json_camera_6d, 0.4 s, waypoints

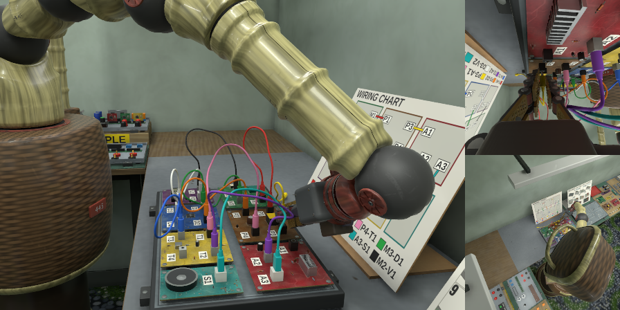R 99 107 679, -29 28 92, -95 6 -32, 10. Base. Camera 1160, 1 -97 -26
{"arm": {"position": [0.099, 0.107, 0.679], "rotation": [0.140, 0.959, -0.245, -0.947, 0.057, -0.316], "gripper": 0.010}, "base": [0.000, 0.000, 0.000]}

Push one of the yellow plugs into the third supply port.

{"arm": {"position": [0.099, 0.118, 0.681], "rotation": [0.140, 0.959, -0.246, -0.947, 0.058, -0.315], "gripper": 0.001}, "base": [0.000, 0.000, 0.000]}
